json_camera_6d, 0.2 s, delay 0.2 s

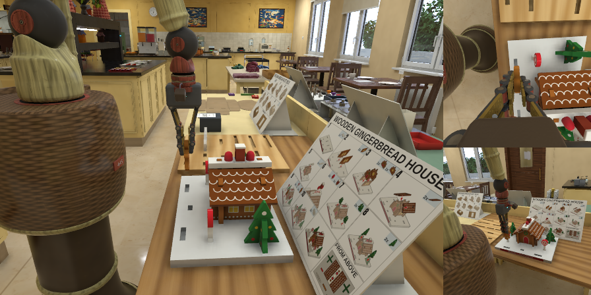R -101 -3 816, 0 93 37, 100 -2 5, 11. Base. Camera 445, 1 -94 -35
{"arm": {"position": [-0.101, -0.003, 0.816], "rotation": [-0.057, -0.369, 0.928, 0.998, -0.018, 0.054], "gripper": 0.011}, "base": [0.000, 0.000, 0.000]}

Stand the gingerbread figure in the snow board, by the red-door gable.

{"arm": {"position": [-0.086, 0.042, 0.737], "rotation": [-0.070, -0.359, 0.931, 0.998, -0.020, 0.067], "gripper": 0.000}, "base": [0.000, 0.000, 0.000]}
